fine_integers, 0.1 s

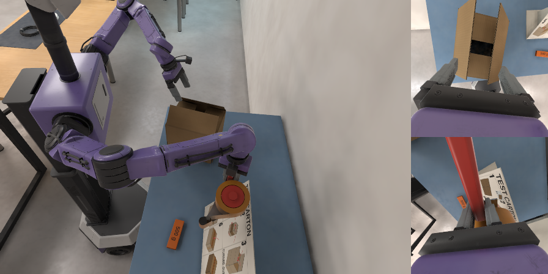R 594 -356 333, 0 0 -100, 88 -47 0, 26. L 454 93 350, 38 -17 -91, -41 -91 0, 94. Base. Camera 412 -778 1054, 12 64 -76, 99 -12 6
59382,-35633,33298,26945,16120,28,2636,45434,9350,35040,29142,-6275,6408,9400,0,0,0

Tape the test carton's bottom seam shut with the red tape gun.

59319,-35621,33464,26895,16080,-50,8,45366,9386,35065,29128,-6275,6421,9400,48,0,-17
